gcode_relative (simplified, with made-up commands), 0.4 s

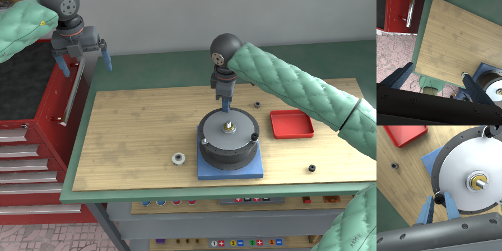R 757 -343 155, -1 0 -100, -95 32 1, 24. L 810 43 323, 0 0 -100, 0 -100 0, 110. Camera 57 -214 930, 64 0 -77, -10 -99 -8

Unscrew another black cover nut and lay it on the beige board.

T1 G91 G1 X0.4 Y-0.4 Z0.6 A0.1 B0.0 C46.9 S0.3
